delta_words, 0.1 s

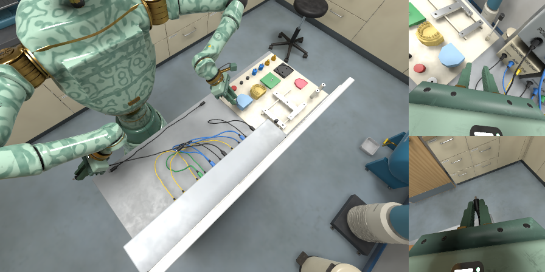R -411 707 167, -67 59 -45, -55 1 83, 12. L 158 714 510, 66 71 -23, -23 -10 -97, 25. Base. Camera 855, 4 91 42, 100 -4 0

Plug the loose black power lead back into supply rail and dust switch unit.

R left 20 up 10 near 13 cw 1 close 12 L right 0 B500500500
